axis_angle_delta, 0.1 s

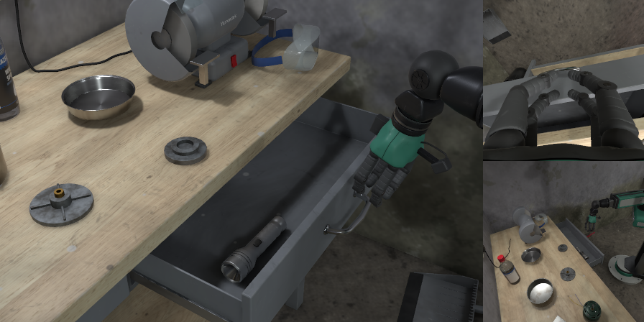R 521 300 862, 14 20 -97, -62 78 7, 14, tips 18 -15 147, 18 15 147, -18 15 147, -18 -15 147. Camera -236 654 1509, 80 -12 -59, -16 -99 -1

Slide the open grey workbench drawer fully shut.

position: -0.4 -1.7 0.0; rotation: -0.35 -0.25 0.90 6.6; gripper: 1.4; thumb: 0.0 0.0 0.0; index: 0.0 0.0 0.0; middle: 0.0 0.0 0.0; ring: 0.0 0.0 0.0
